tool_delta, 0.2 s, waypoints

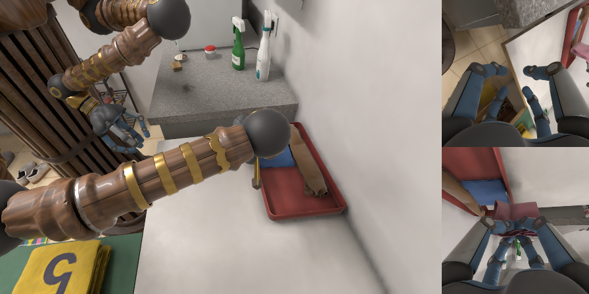R 70 445 436, 3 74 68, -69 -47 55, 6, tips 0 -13 176, 11 -5 175, -1 12 175, -12 3 174. L -335 536 535, 64 75 -16, 69 -47 55, 54, tips 0 37 179, 37 0 178, 0 -37 179, -37 0 178. Base. Camera 1419, -4 74 68, 100 5 0

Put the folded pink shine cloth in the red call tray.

R525518496499500500494t500513492i480504487m501480487r519497488 L500500500500500500501t500500499i500500500m500500499r500500500 B500500500
